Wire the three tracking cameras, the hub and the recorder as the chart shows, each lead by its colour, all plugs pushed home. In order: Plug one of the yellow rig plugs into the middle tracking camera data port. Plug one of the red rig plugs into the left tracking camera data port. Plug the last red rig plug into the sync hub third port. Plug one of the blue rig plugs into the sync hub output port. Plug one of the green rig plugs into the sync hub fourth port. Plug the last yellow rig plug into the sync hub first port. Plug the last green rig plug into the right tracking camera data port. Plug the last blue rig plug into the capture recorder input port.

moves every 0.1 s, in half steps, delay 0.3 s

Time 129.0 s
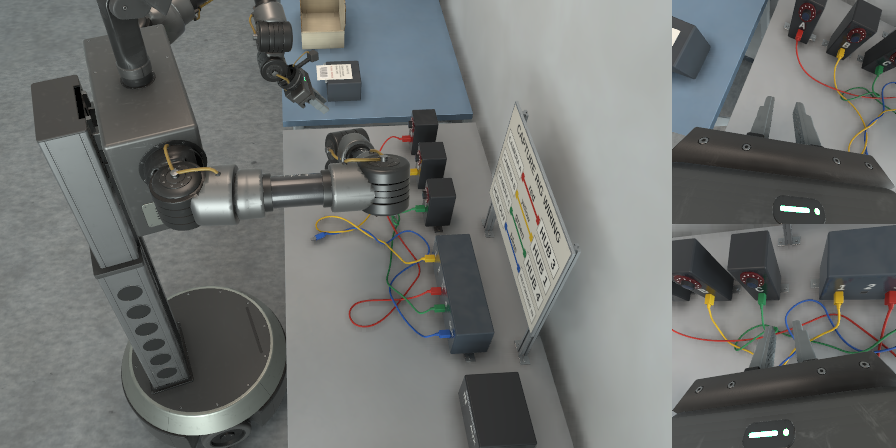C551 R540803511561577520531500405025e525719455 L496792595562578513521500402028e450702638

R476470463498488501500
R487484482498494501500
hold
hold
hold
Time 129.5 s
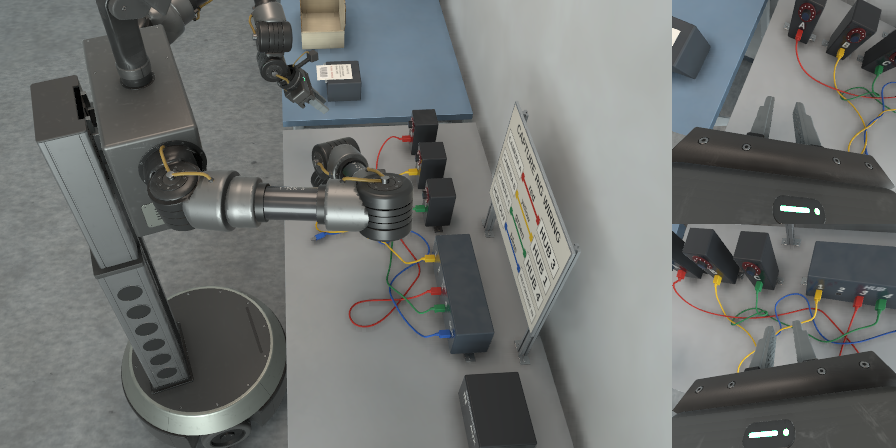C551 R532792498557577529546500411025e524710433 L496791595562578513521500402028e450702638

hold
B500500496
B500500486
B500500471
L502500496 B500500456
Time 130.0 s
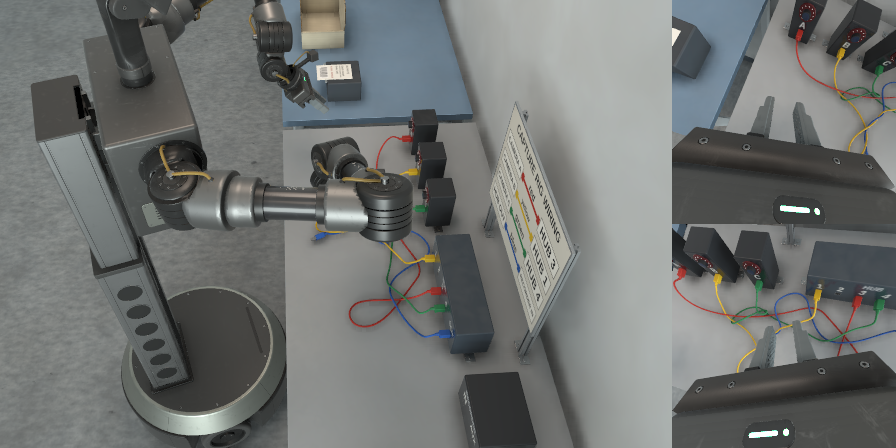C551 R531791498556577529546500411025e524709432 L496791595562578513521500402028e450702638

R501502494 B500500444
R500500493 B500500435
R499500496 L500498497 B500500430
B500500428
B500500430
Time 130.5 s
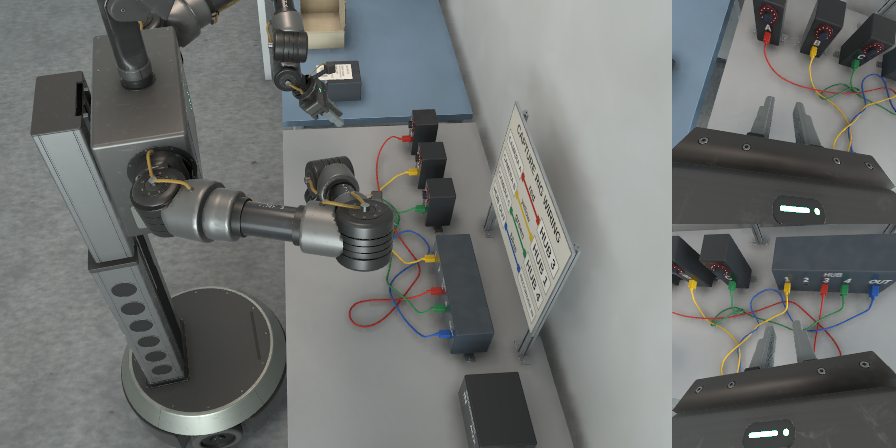C551 R529791477560577520533500405025e514709417 L509792579563578504506500400028e466702630

B500500436
B500500443
B500500455
L500500503 B500500469
B500500484
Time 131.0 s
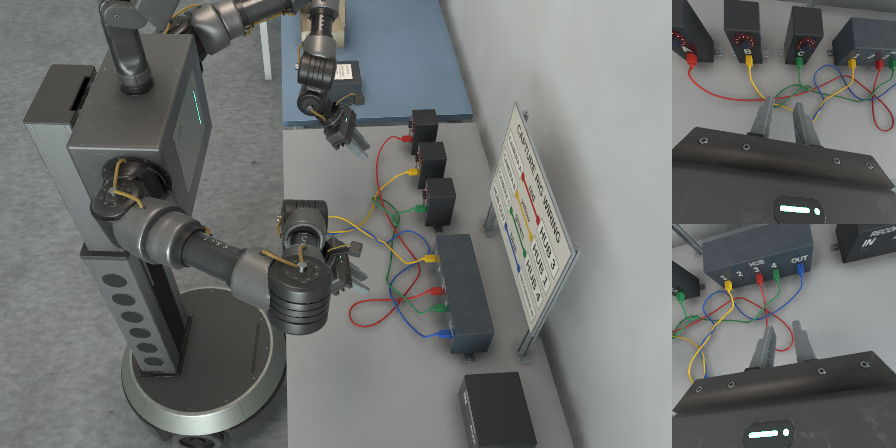C551 R518791442563577505507500400025e488710387 L525791546562578488480500402028e497701606

R502500506 L499500506
hold
hold
L500500500
hold
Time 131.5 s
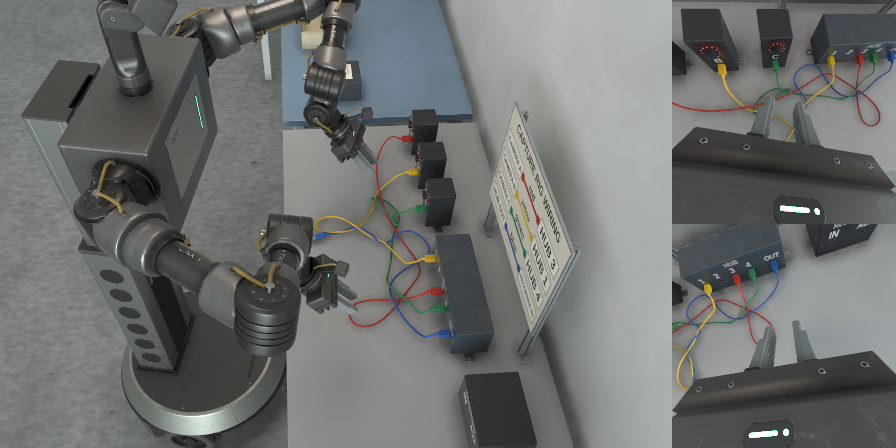C551 R513791433563577500499500400025e475710378 L528791536561578483473500404028e507701595

hold
hold
hold
L495504496501496504500
L487510492503492508500
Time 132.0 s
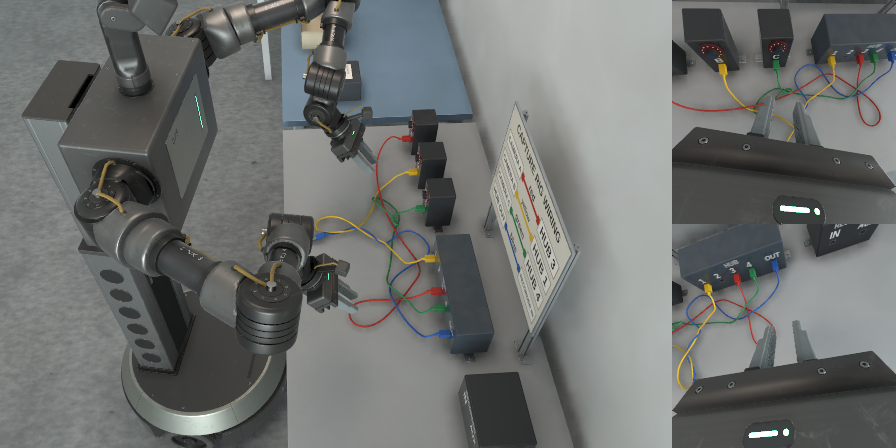C551 R513792433563577500499500400025e476710379 L528791536561578483473500404028e507702595

L478518486504484512500
L470526482505478518500
L463530479506474523500
L461532479507472524500
L458534478508470526500
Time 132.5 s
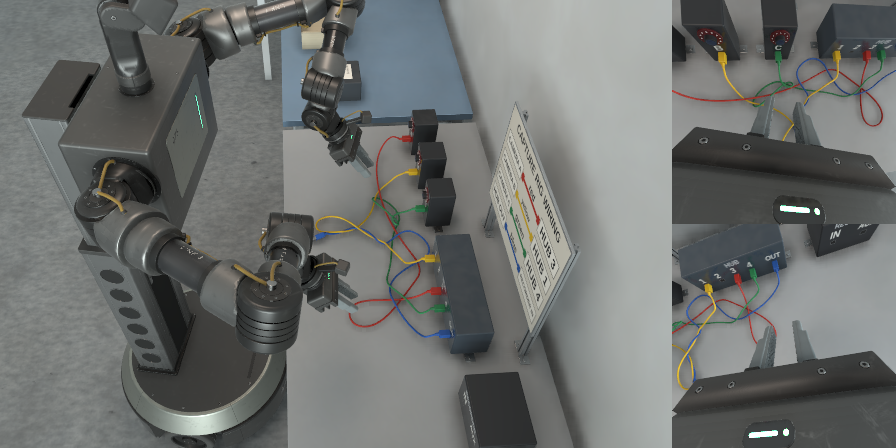C551 R513791433563577499499500400025e476710379 L525794534557582488480500402028e509700588

L458532478508470526500
L457532477508470526500
L457532477507470524500
L456534475507470524500
L456532475506472525500
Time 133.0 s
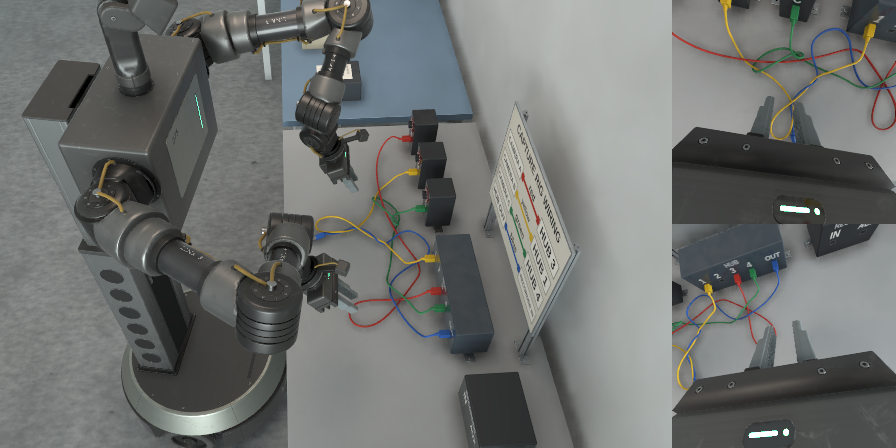C551 R513792433563577499499500400025e476710379 L515802529539592505504504400028e511700567

L457532474507470527500
L456532475507470527500
L453534472507470527500e499532464
L451536468506472525500
L447540466506474523500
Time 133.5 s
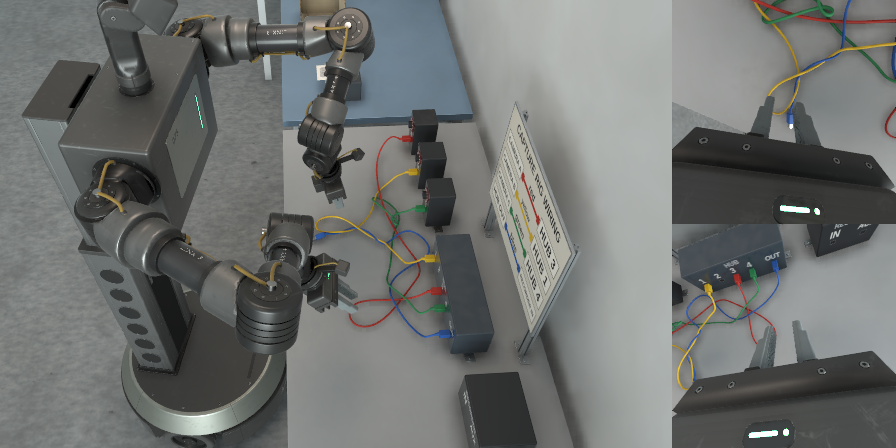C551 R513791433563577499499500400025e476710379 L504810523515597518528514405028e512706555

L445544463505476521500
L453538467504482517500
L468526479502488510500
L483514490502494506500
hold
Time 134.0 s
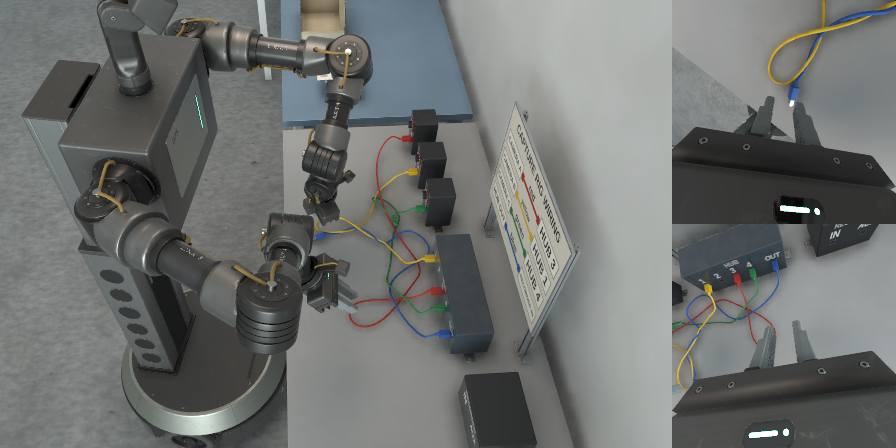C551 R513792433563577499499500400025e476710379 L491820514490597524545526414028e512717546

hold
L500500500
hold
L501506502499500498497
L505516504499502498500
L509530506
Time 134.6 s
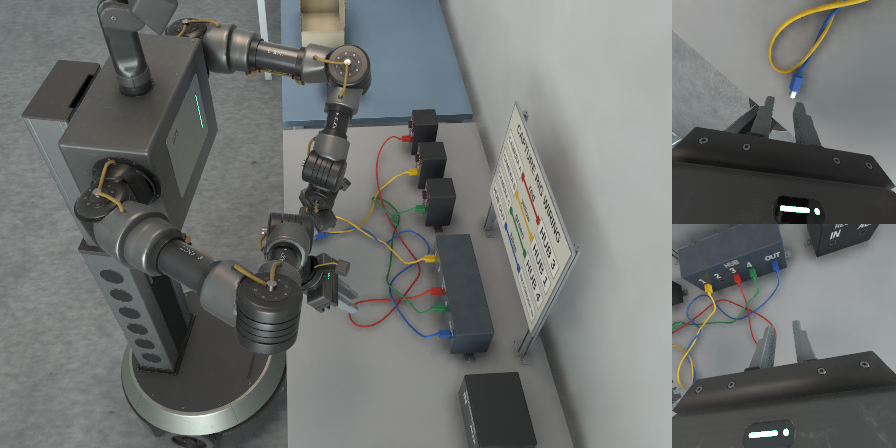C551 R513792433563577500499500400025e476710379 L488823512486596525547529416028e511721543

L512542506500504500500
L511546505499504498500
L507544503
L501534502
L498526501
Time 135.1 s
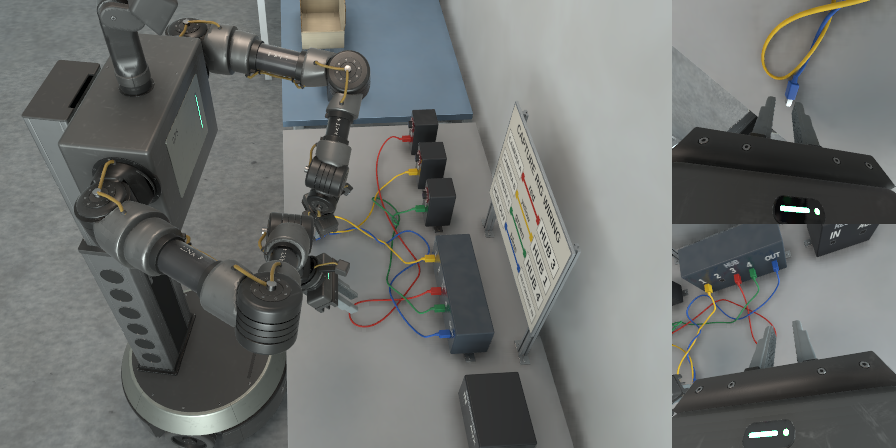C551 R513792433563577500499500400025e476710379 L490829513487596525545528415025e511725543

L500516500
hold
hold
hold
L500498500500500500475
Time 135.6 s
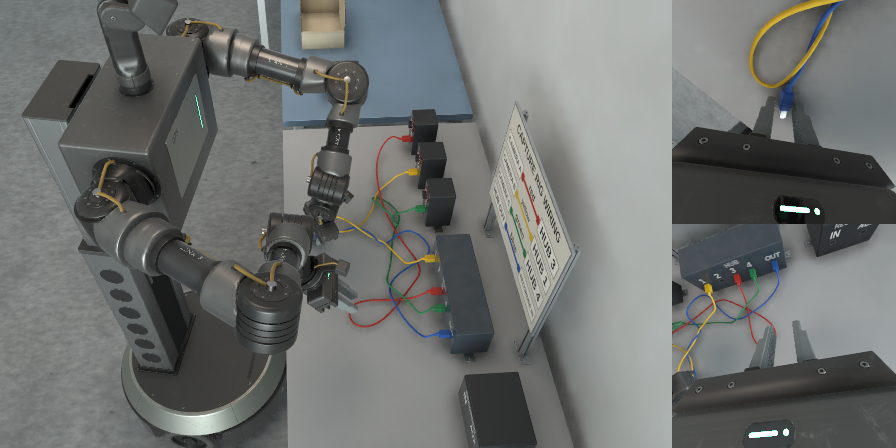C551 R513791433563577500499500400025e476710379 L491836513488596524545527415025e510731542

hold
L500500500
hold
hold
hold
hold
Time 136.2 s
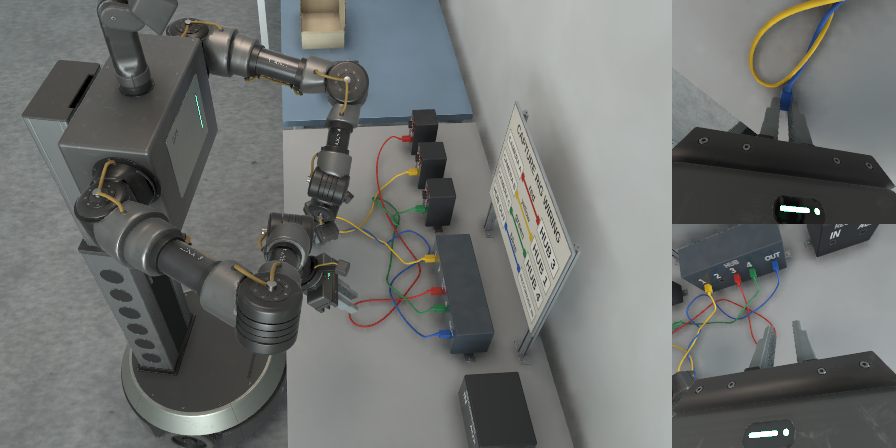C551 R513792433563577500499500400025e476710379 L491836513488596524545527415013e510731542

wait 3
L498496497
L496492491498496501500
L494486477500488500500
L492482467500480500500
L491480455500470500500
L493480451500464500500
L492482450500460500500e495494479
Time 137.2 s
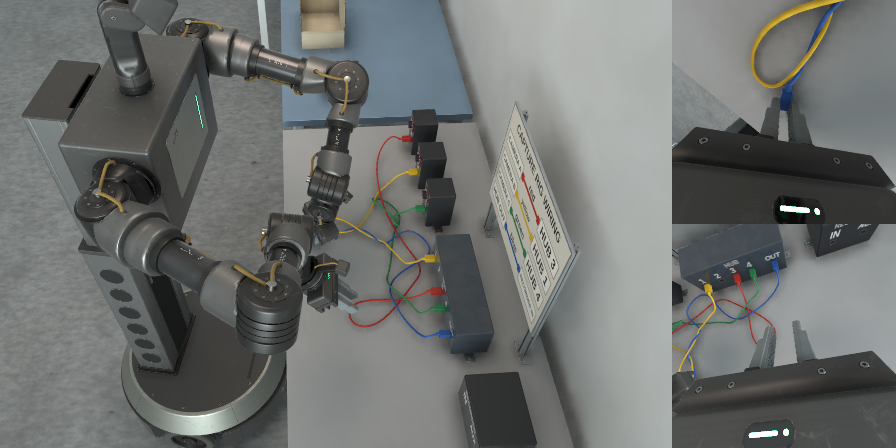C551 R513792433563577500499500400025e476710379 L490835511487596524548527417013e510731541

L492482450500460500500e495496482
R498500504503500500500 L498482455500458500500
R497502510506502498500 L508482465500460500500
R498506521517504496500 L516482477497460500500
R497508534525506494500 L521480485497460500500
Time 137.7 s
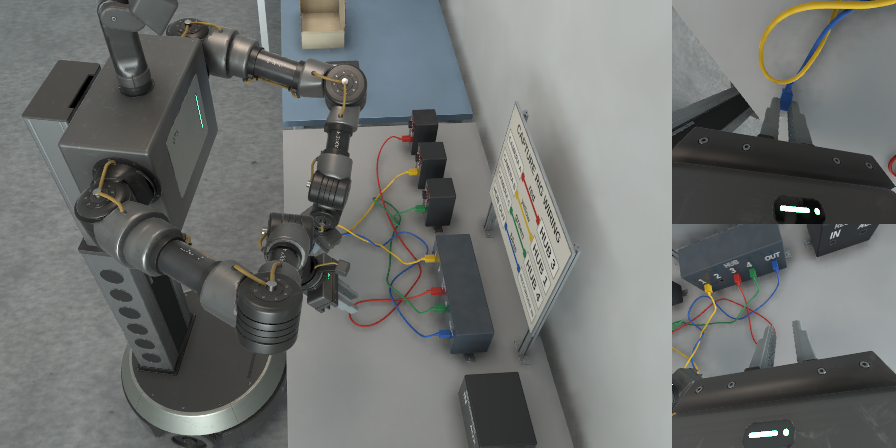C551 R513792433563577500499500400025e476710379 L488830500480596519571527435013e509730537

R494510541533508494500 L526480489500458500500
R492510547536510492500 L529480489500458500500
R491510550538510491500 L529480492500458500500
R492510552538510491500 L529480492500458500500
R492508552540510491500 L528480491500460500500
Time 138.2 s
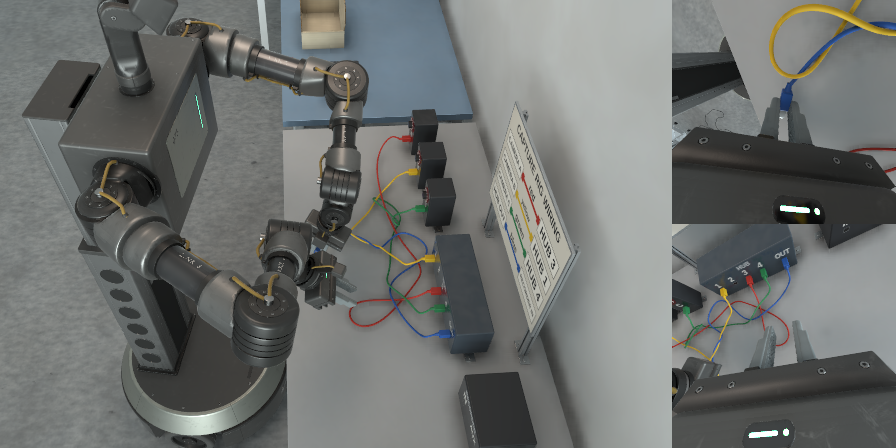C551 R513793439566575509496515401025e474716375 L492825494475596510589527463013e509730540

R492508552540510491500 L528480491500460500500
R491506550539510490500 L529480489499460498500
R493504549539508490500e400650479 L530480491499458498500
R494504548539510490500 L530480491500458500500e504492517
R496502547539510490500 L529480492500458500500e504490517
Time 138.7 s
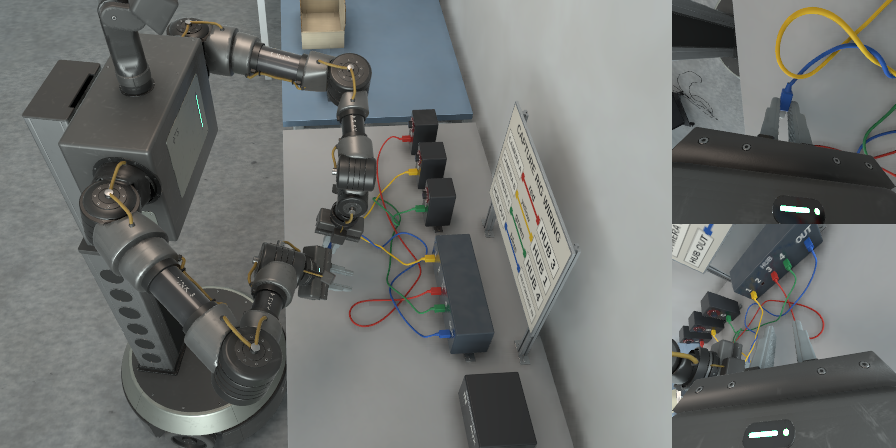C551 R511796452572565525489546412025e464738367 L499820491473596501596527496013e511729546

R495504542539510490500 L529480492500460500500e505488514
R495506542538510488500 L529482492499460498500e504478517
R495506542538512488500 L530480491499460498500
R494506543539512490500 L530480491500458500500
R493506546539512490500 L530480491500458500500
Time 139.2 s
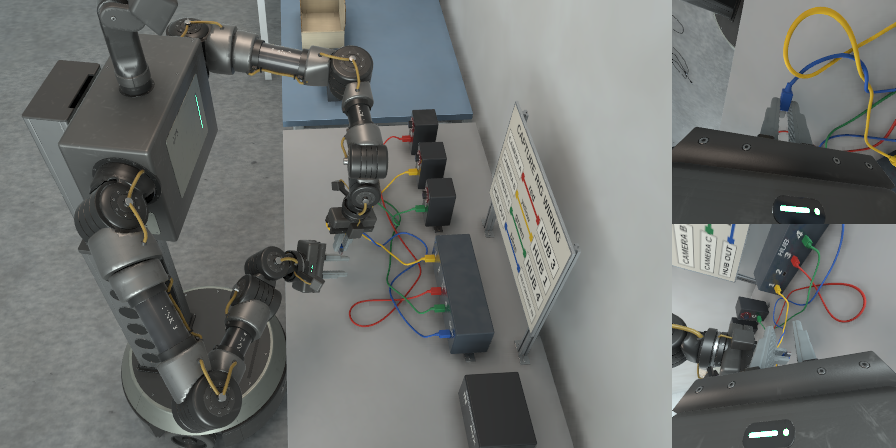C551 R509798464578550538486573433025e442772369 L506816489475597492592526530013e512728550

R496506547539512490500 L530480491500458500500
R501508543535510490500e469554561 L530480491499460498500
R509508540529510492500e485538552 L531480493500460500500
R521508534520506493500e504524544 L531480493500460500500
R531510530512504496500 L531480493500460500500
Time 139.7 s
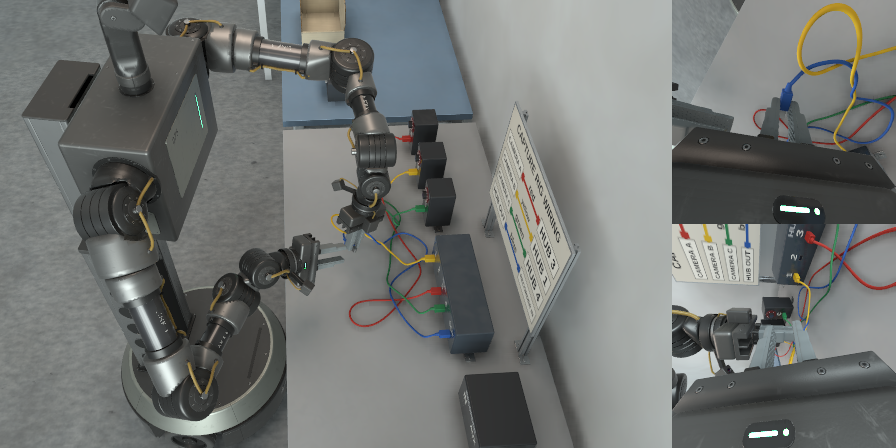C551 R508799474585530543487591461025e427794384 L514811487480597484576526560013e513725554

R529510521 L530482491499460498500
R522504514 L526482492499464498500
R512502506 L520486493500472500500
L514490495500482500500
L508496497500490500500
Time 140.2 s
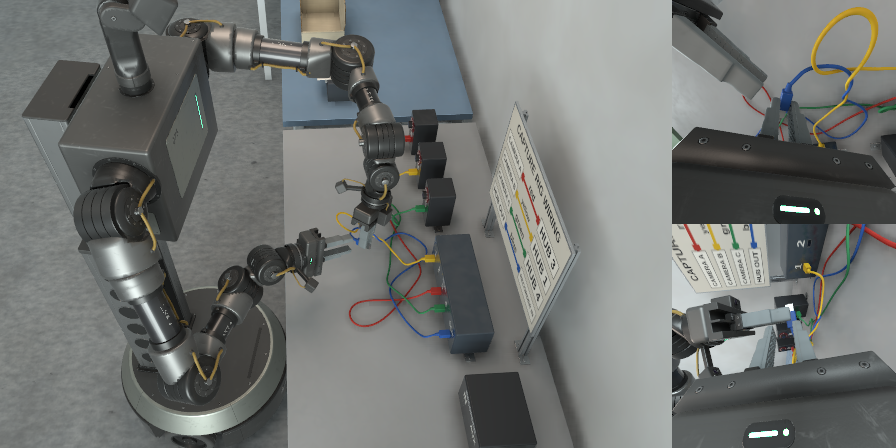C551 R513802483588520543490597476025e428800394 L522806485487597478551526582013e513725556

hold
hold
hold
hold
hold
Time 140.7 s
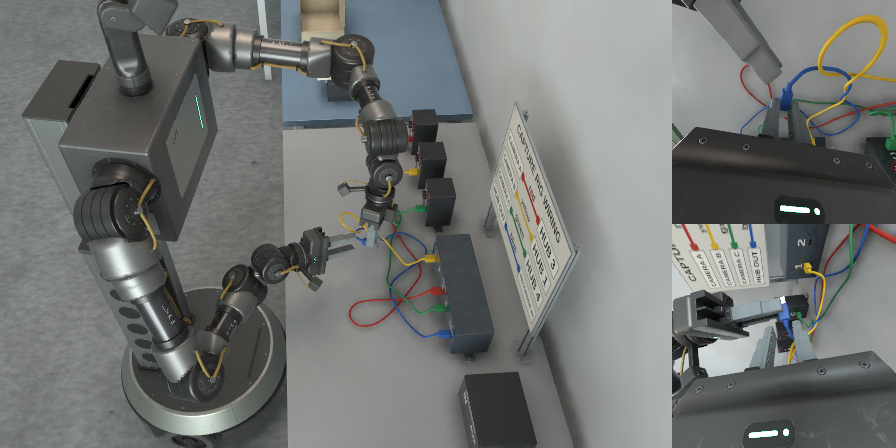C551 R514802483588520543490597476025e429800395 L525804484491597476538526589013e513725557

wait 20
R510502503
R519504509
R526506513500498500500
R530510515
R531508513
R524506510
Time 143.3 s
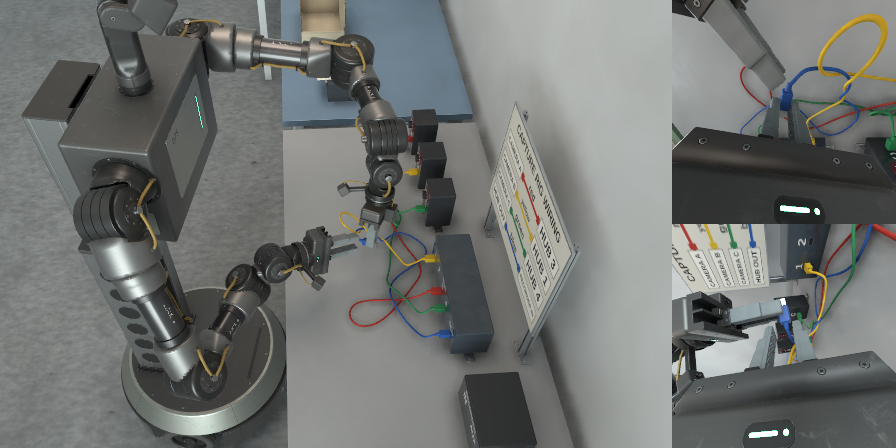C551 R517803485588520543490597476025e430800396 L525804484491597476538526589013e513725557

R513502505
R504500502
R500500500499500498500
R498500501499500498475
hold
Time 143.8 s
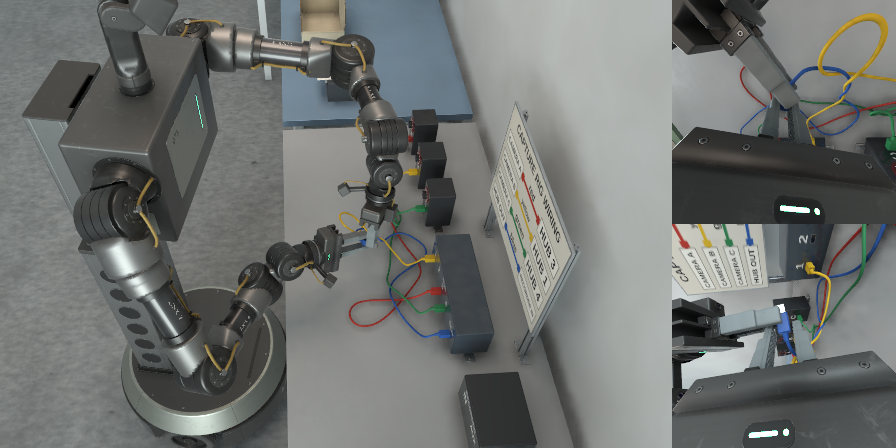C551 R522804487588520543490597476025e435799398 L525804484491597476538526589013e513725557

R500500500
hold
L500500500500500500515
hold
hold
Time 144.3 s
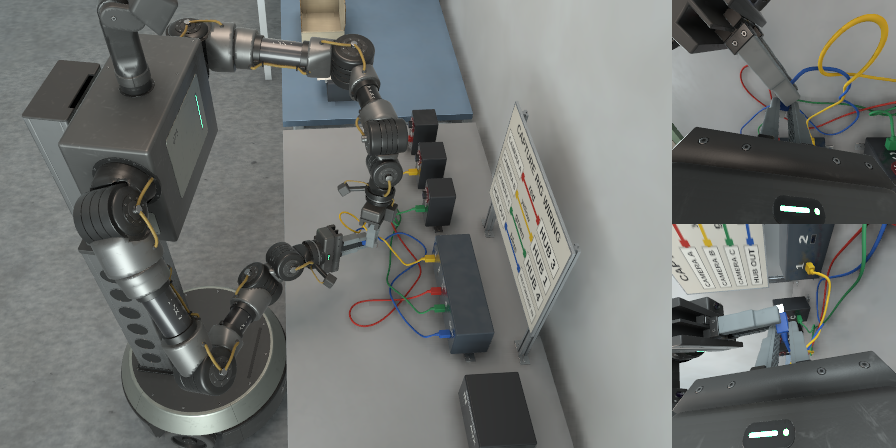C551 R522804487588519543491597476015e435799399 L525804484490597476538526589013e513725557

hold
L500498500
L501484504
R501502494 L501470509500502500500
R505504482494498502500 L504458517502508499500e502462510
R509508464485494503500 L505454521505514497500e502442506
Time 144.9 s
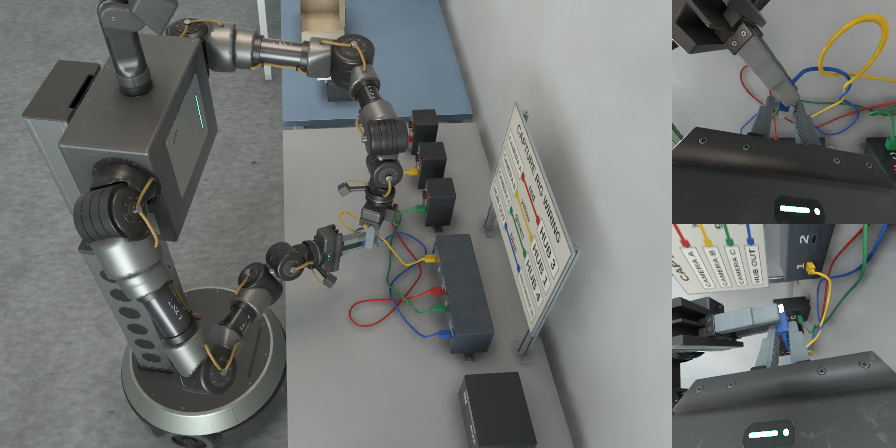C551 R522804487588519543491597476015e435799399 L525804484490597476538526589028e513725557

R516512443475492506500 L502464523508524494500e500440500
R521516422467490506500 L500480524509532491500e498452497
R523518411463488506500 L498494526511536492500
R523518408461488508500 L499500527513538491500
R525518407460488509500 L499500527513540491500e495460482
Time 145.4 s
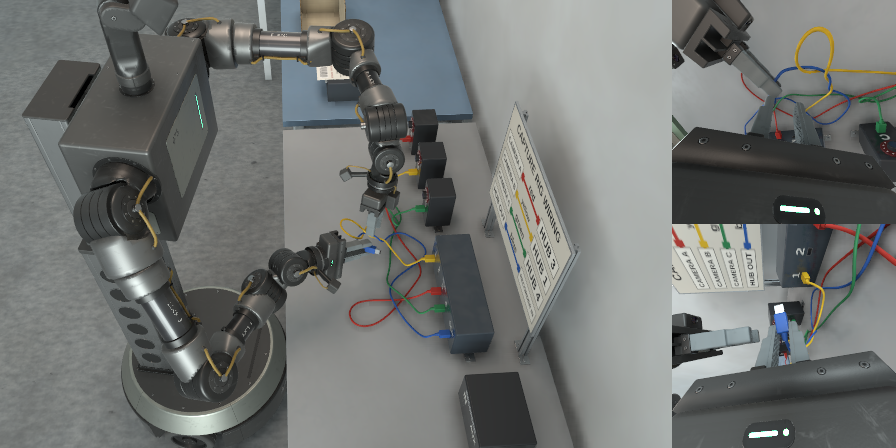C551 R524806481586525544490594467015e437794391 L526795488491597480547522586028e513715558

R525518407460488509500 L499500527510540490500e494460485
R526518404460488509500 L499498527510538490500e495466489
R524520405461488508500 L499500527510538490500e495474489
R526518404461488508500 L501500526513538491500e495478489
R526518404461488508500 L501498526513538491500
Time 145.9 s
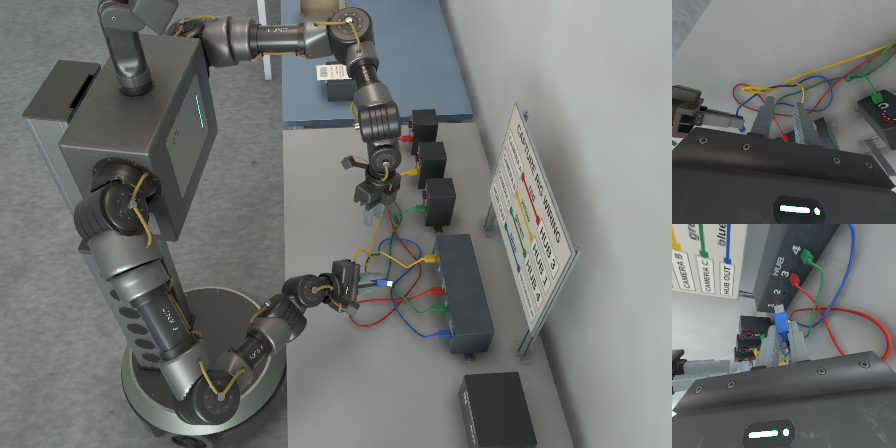C551 R530810458580543541490577437015e442776373 L526794494494599492573510567028e512706555

R526518404460488509500 L501498526513540491500
R524518405460488509500 L501498526512540489500
R526516404460490509500e516452484 L501500526510538490500
R525516407461490508500e516456489 L501500526510538490500
R524516405461490508500 L501498526511538492500
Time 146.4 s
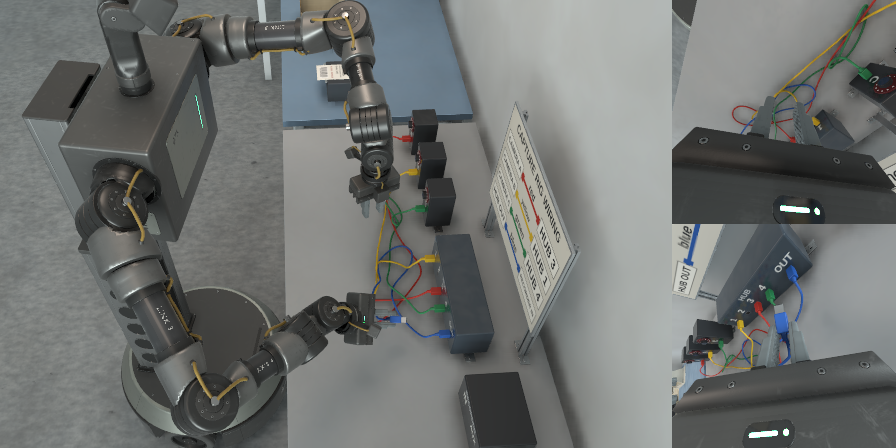C551 R537815435574560531494552415015e445762364 L526794501501600503592498540028e511701553

R526516404461488508500 L501498526513540491500
R527516406463488506500 L502498523512538489500
R529518412465490505500 L502498523512538489500
R531524425472492505500 L502498523511538492500
R535530442481496504500 L501498526511540492500e494480499
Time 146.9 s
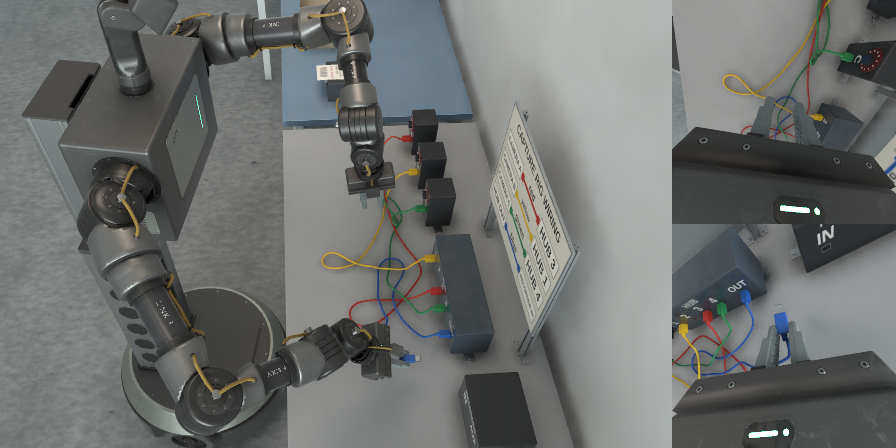C551 R543819411567573515500520402015e448752361 L526794507511599510599488507028e510697553

R537534462 L503498525512540489500
R534534476 L502498523512538489500
R527526486499500498500 L500498522511538492500
R520518491 L502498523511538492500e501500516
R510508498 L502498523510538490500
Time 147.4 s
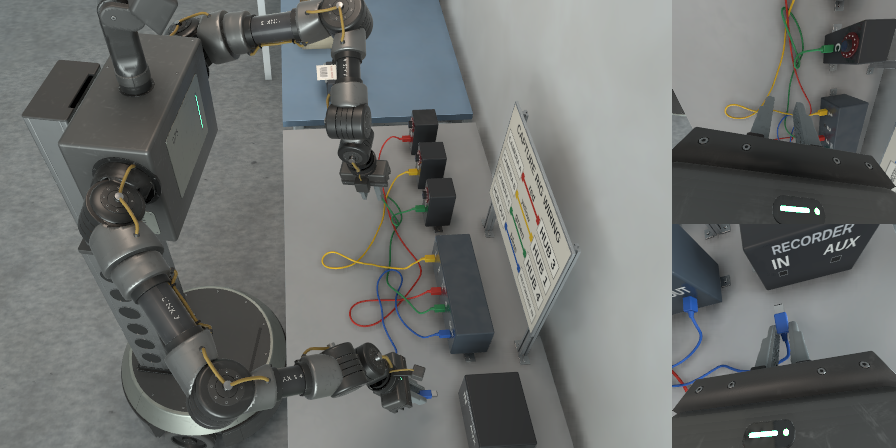C551 R551826394564577504506500400015e454751364 L527794513524596514594481472028e509692553

R506504498 L502498523510538490500
L502498523512538489500
R500500500 L502498520512538489500
L502498520513538491500
L500498522511540492500
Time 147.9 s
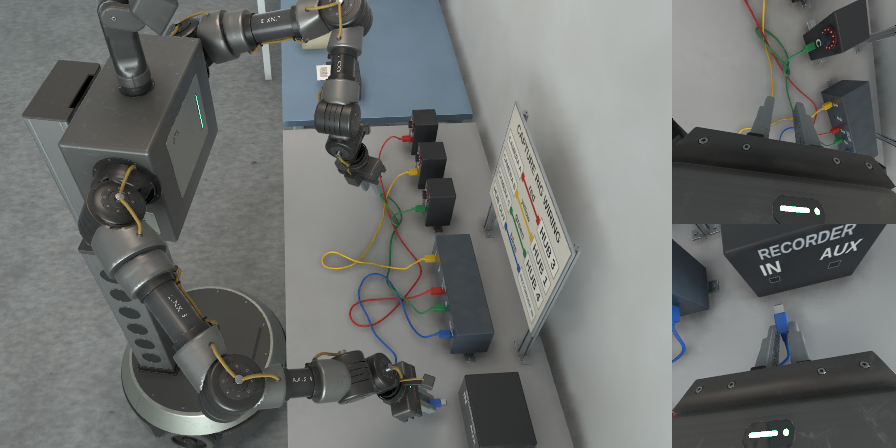C551 R556830392564577504506500400015e457753367 L527793519536592513578478441028e509691556

L500498522510538490500
L500498522510538490500
L502498520512540489500
L501498519513538491500e499496520
L499498520511538492500
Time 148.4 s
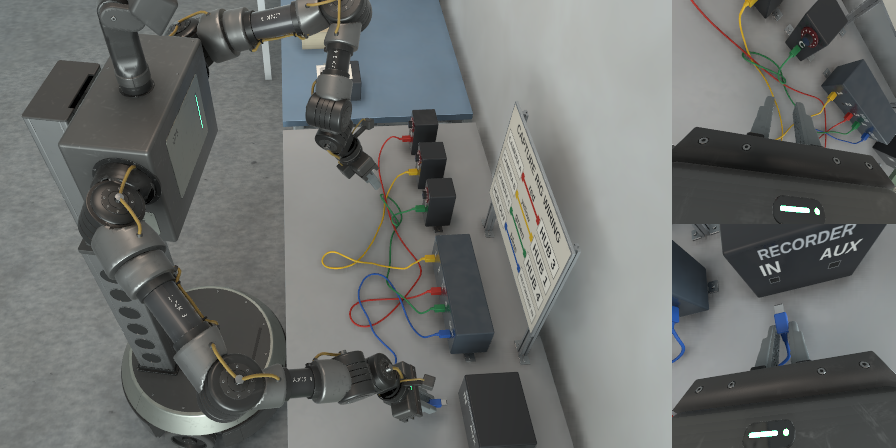C551 R556830392564577504506500400015e457753367 L528793524547588508552480417028e509690560

L499498520510538490500
L499498520510538490500e505524560
L499498520512538489500e505532567
L500498522510538490500e499528569
L501498519510538490500e495522569
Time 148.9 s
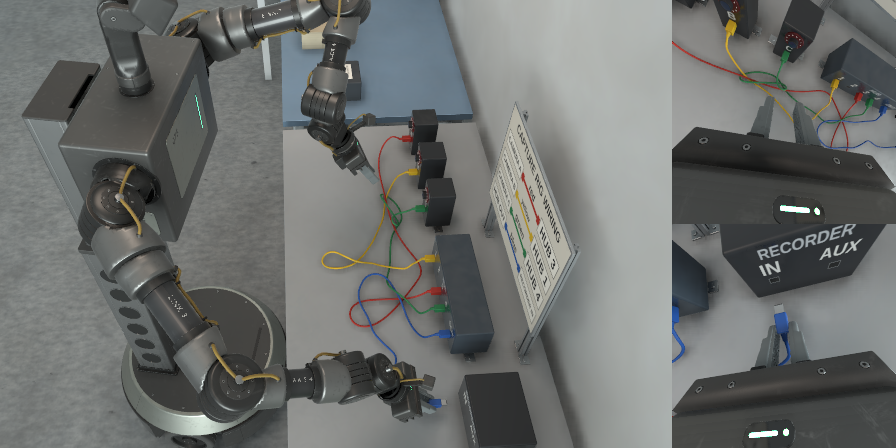C551 R556830392564577504506500400015e457753367 L528792529555583499520486403028e509690567

L498498518510538490500
L500498517510534490500
L500498514508526494500
L500498510505518497500
L498500504503510498500
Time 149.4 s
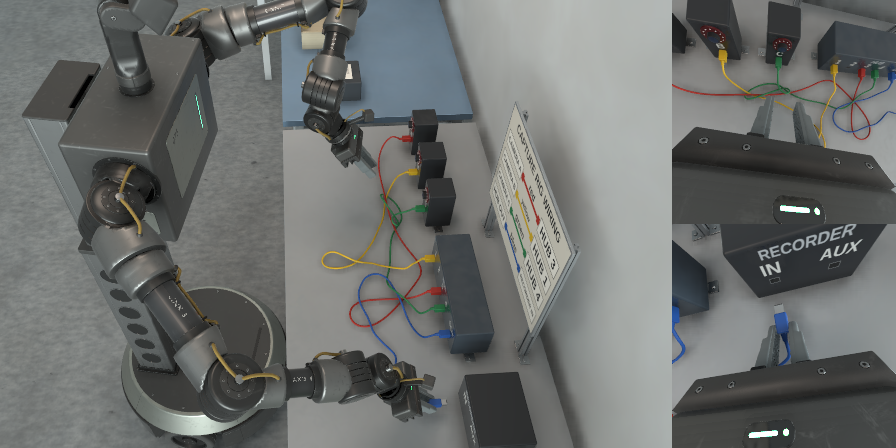C551 R556830392564577504506500400015e457753367 L528792534560579488486495401028e509697584

hold
hold
hold
hold
hold
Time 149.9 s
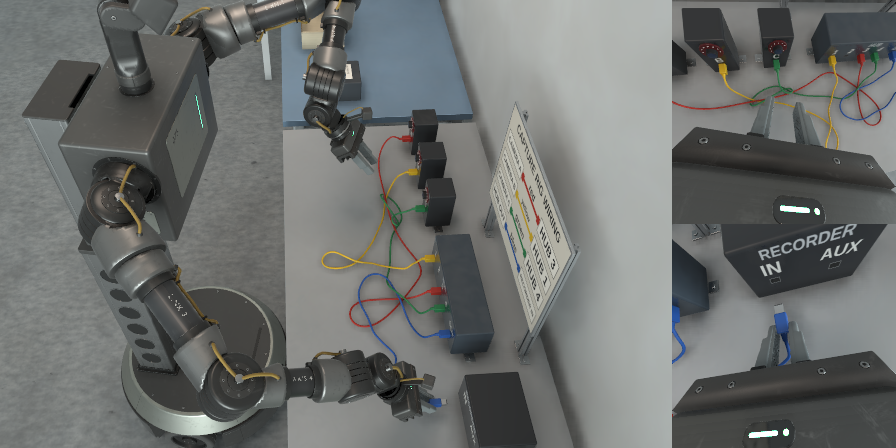C551 R556830392564577504506500400015e457753367 L528792536561578483472501404028e507700594

hold
hold
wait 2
R510498500
R521498502
R534498503
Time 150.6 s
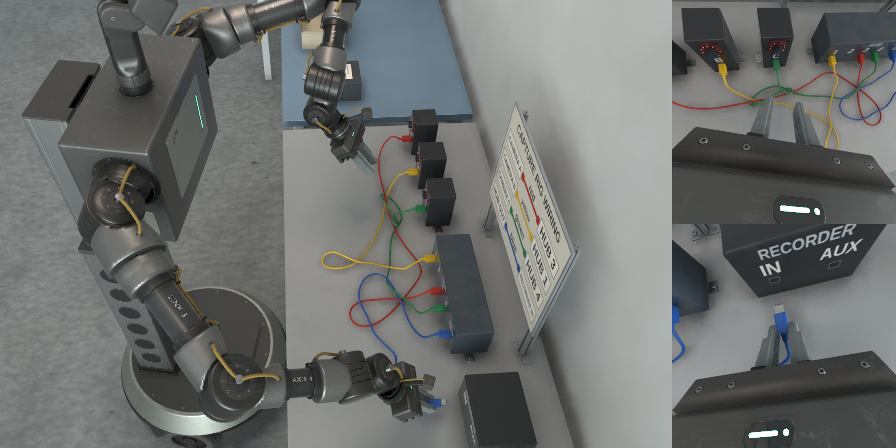C551 R556830392564577504506500400015e457753367 L528792536561578483473501404028e507700594

R541500503
R539498500
R530498501500502500500
R520500501
R514500502
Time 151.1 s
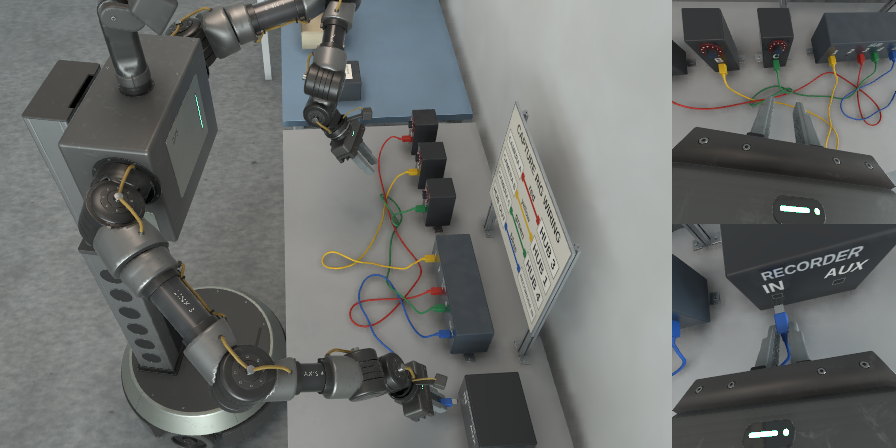C551 R563830392564577504506500400015e461753372 L528792536561578483473501404028e507700594

hold
hold
hold
R507498500
R512498499
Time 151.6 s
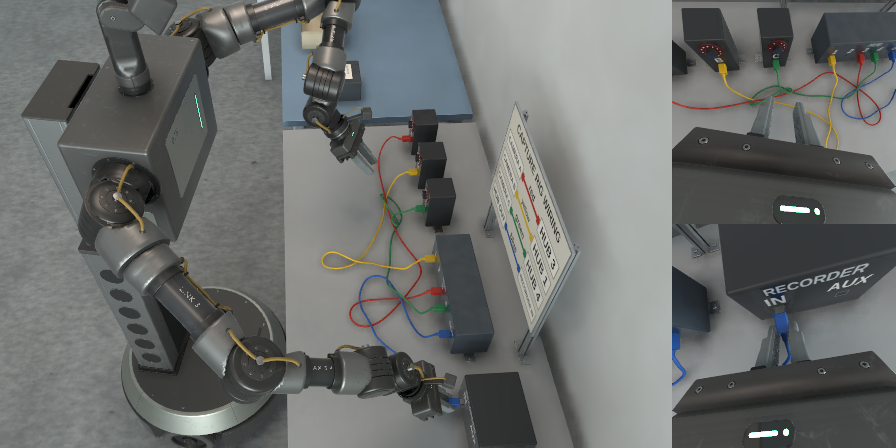C551 R566830392564577504505500400015e465753376 L528792536561578483472501404028e507700594

R516500501
R517500500
R520502501
R523502501
L504502499
R512502499
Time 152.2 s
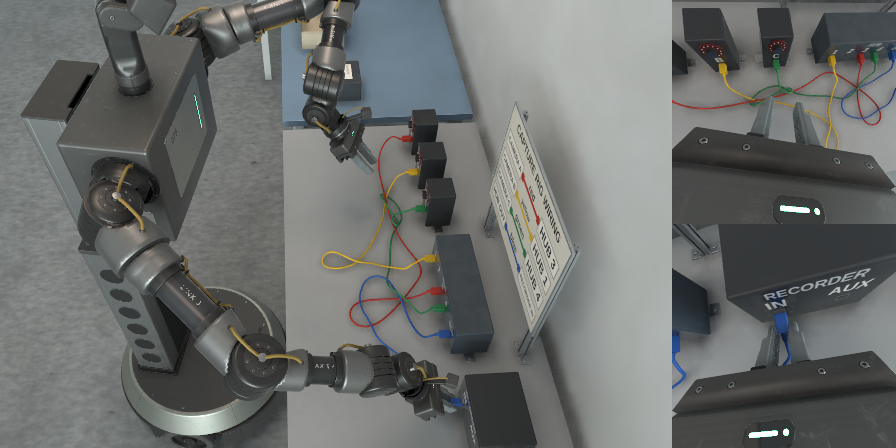C551 R567830392563577504506500400015e466753377 L527792536561578483473501404028e507700594

R504500499
R500498500
R497498500
R496496501
R496496501
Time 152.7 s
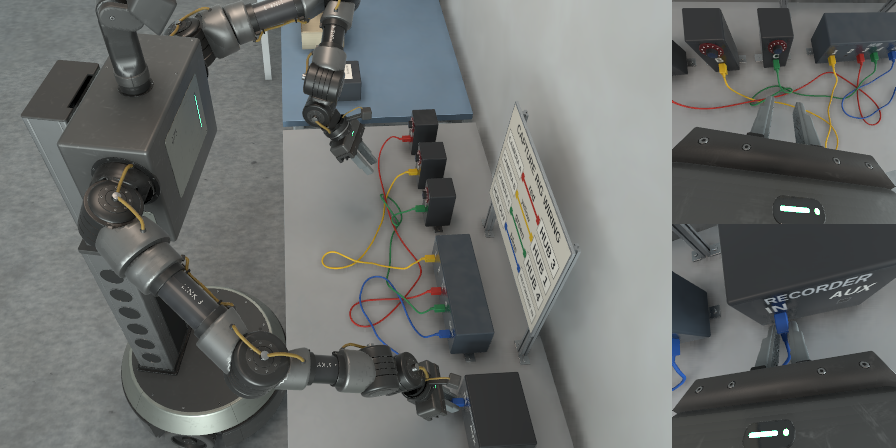C551 R568830392564577504505500400015e467753378 L527792536561578483473501404028e507700594

R494496499
L499498498
hold
hold
R494496499500500500510
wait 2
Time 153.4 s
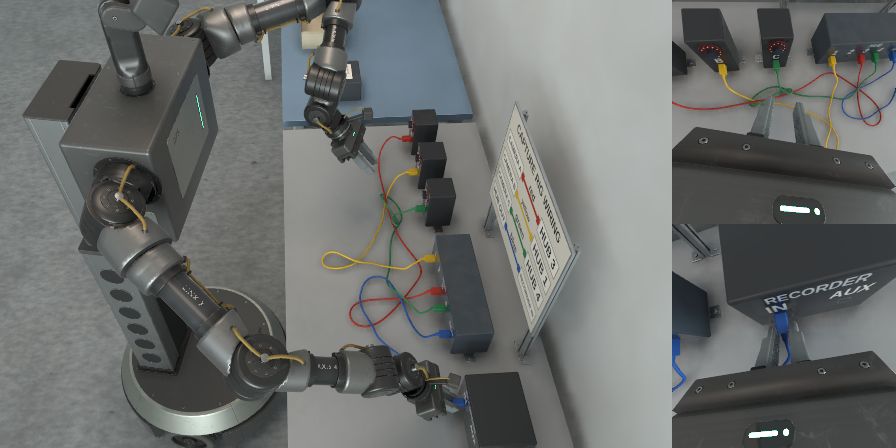C551 R568830392564577504505500400015e467753377 L528792536561578483473500404028e507700593

R497498502 L497500502
R497496502
R491488501
R476470497
R461450496
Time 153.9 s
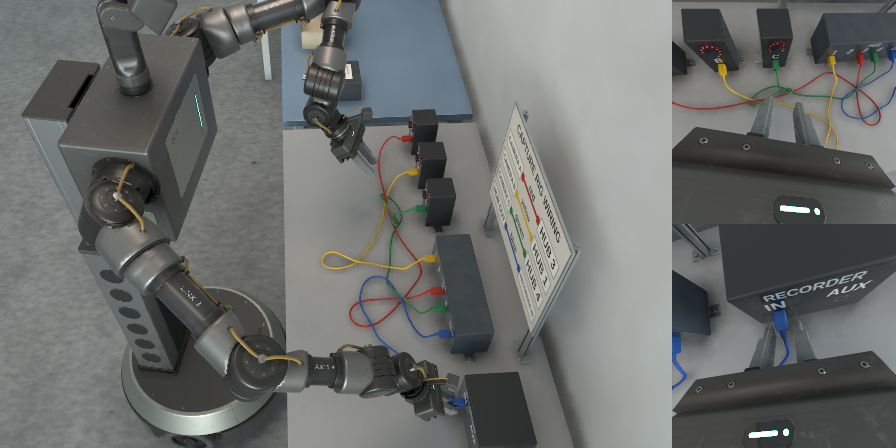C551 R567830392564577504505500400025e466753377 L528792535561578483472501404028e507700593

R449434497
R442426497
R437422497
R436418496
R437422497
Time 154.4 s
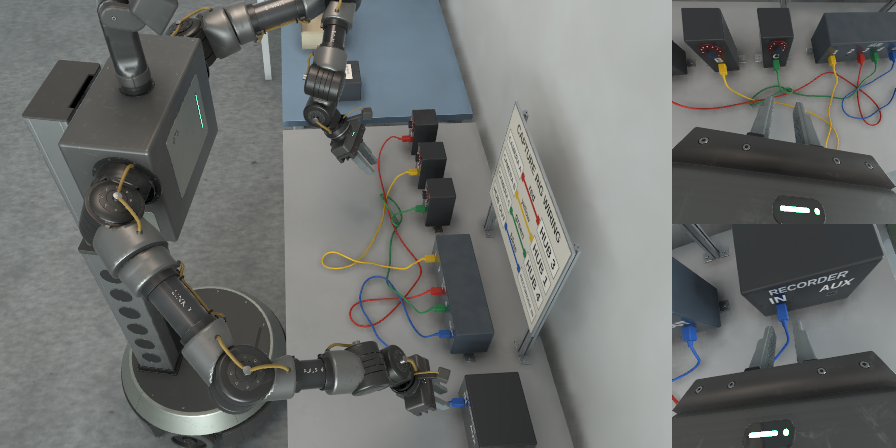C551 R561821392564577503505500400025e460749368 L528792536561578483473500404028e507700594

R443430496
R454444498
R467460499
R481476501
hold
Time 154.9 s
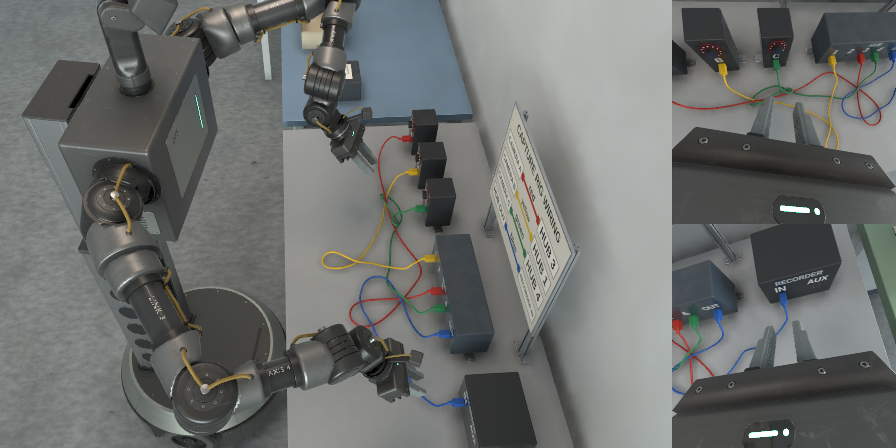C551 R546802391564576503505500400025e448739356 L528792536561578483473500404028e507700594

R497498500
hold
hold
hold
hold
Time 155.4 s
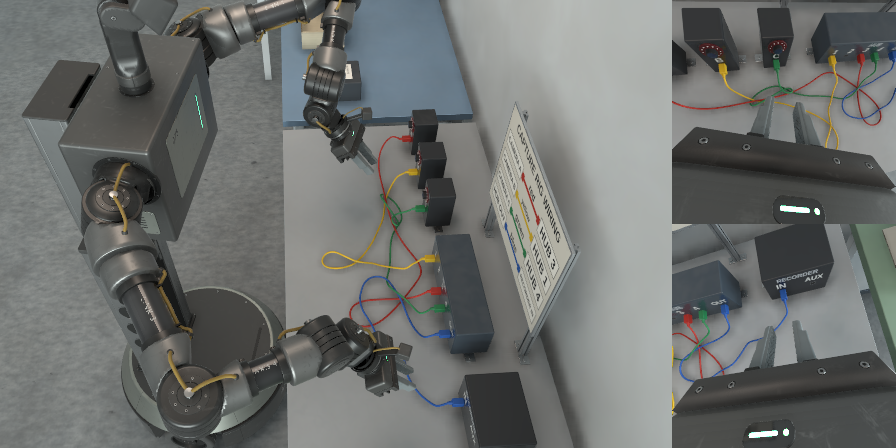C551 R541796391564577504505500400025e445736354 L528792536561578483473500404028e507700594

hold
hold
hold
hold
hold
